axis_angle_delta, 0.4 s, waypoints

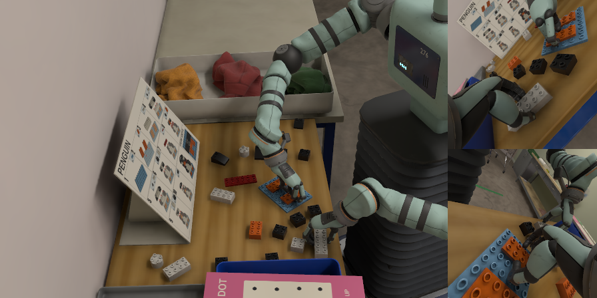R 457 33 12, 0 0 -100, -29 96 0, 20, tips 14 17 91, 14 60 92, 5 38 53. L 454 205 15, 0 0 -100, -91 41 0, 26, tips 13 -21 104, 20 -59 105, 5 -60 105. Base. Camera 906 974 1083, -21 -73 -65, -94 32 -7

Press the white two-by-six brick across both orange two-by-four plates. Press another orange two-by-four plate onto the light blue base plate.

right position: 0.0 0.0 1.1; rotation: 0.77 0.58 -0.26 0.1; gripper: 2.4; thumb: -0.1 -0.3 0.0; index: 0.0 0.3 0.0; middle: 0.0 -0.1 0.5
left position: -0.1 -0.1 0.0; rotation: 0.92 -0.39 0.00 0.1; gripper: 1.1; thumb: 0.0 -2.3 -0.8; index: -0.1 1.2 -0.3; middle: 0.0 1.2 -0.5
base: 0.0 0.0 0.0
